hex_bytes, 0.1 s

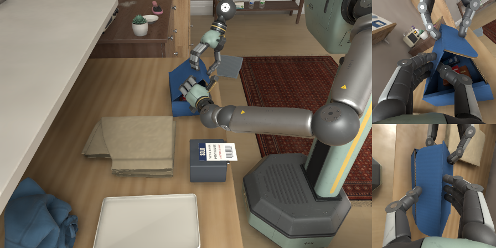R 56 571 1037, -39 82 -42, -85 -49 -18, 45, tips 0 -35 146, 23 27 147, 0 28 146, -23 29 146. L 12 594 955, -26 10 96, 75 65 14, 2, tips 0 11 144, 23 -3 143, 0 -8 145, -23 -12 145. Base. Camera 721, -1 64 77, 100 1 0

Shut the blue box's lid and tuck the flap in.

8037FA7CD7FD80F7C2BBA8008127F88008008008008008008008008007FC7F97F7800800800FFF80084D81A8007F28018007E68008007CC81A800800800
